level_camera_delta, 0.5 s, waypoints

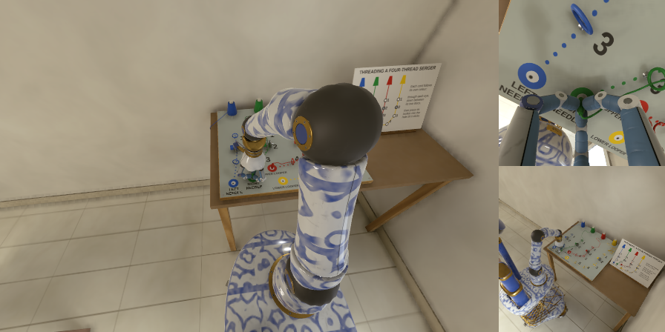R 14 593 418, 0 100 1, 96 0 27, 6, tips 0 -12 132, 9 4 132, -10 5 132. Base. Head -6 51. Camera 1385, 0 78 62, 100 0 0

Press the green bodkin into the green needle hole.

R500500500500500500513t500492500i508505500m493504500 B500500500 E501500
